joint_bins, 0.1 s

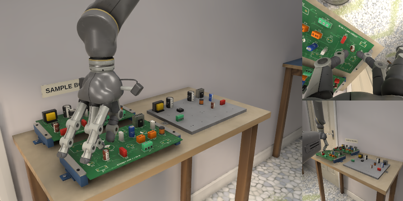R joints 1 47 12 94 -20 44 -78, 646 92 84, 2 6 -100, 19 98 6, 23, tips 0 -24 176, 30 123 158, 0 22 178, -30 123 158. Torso joints 850. Base. Camera 395 658 404, 21 -92 -34, -98 -21 -2

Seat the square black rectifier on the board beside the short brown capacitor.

128 126 128 128 128 130 127 39 128 128 128 128 128 128 128 128 128 128 128 128 128 128 128 128
